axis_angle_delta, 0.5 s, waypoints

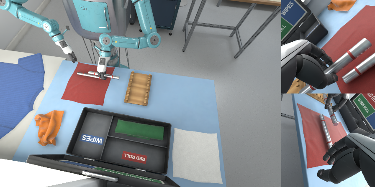R 293 -145 908, 2 2 -100, 71 71 2, 24, tips 15 27 125, 21 66 125, 4 66 125. L 400 102 916, 1 0 -100, -100 2 -1, 14, tips 15 -32 124, 23 -60 125, 4 -61 126. Base. Camera 894 385 1683, -46 -4 -89, -14 99 3

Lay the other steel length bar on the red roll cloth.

right position: 0.0 0.0 0.0; gripper: 2.4; thumb: 0.1 0.0 0.0; index: 0.0 0.0 0.0; middle: 0.0 0.0 0.0
left position: -4.6 -7.6 -0.5; rotation: -0.27 -0.96 0.01 1.0; gripper: 0.0; thumb: 0.4 -3.0 -1.4; index: -0.3 2.0 -0.9; middle: 0.1 1.3 -0.6
base: 0.0 0.0 0.0
